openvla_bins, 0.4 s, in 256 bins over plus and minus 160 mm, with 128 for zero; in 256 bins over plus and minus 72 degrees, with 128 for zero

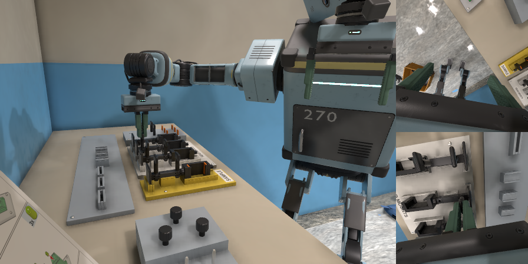R -178 3 788, -3 97 26, -89 9 -44, 6. L 270 -68 462, -2 96 27, -87 -15 47, 110. Base. Camera 300, 2 -96 -27

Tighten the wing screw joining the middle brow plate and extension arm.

128 128 128 126 212 151 0 128 128 128 128 128 128 255 128 128 128
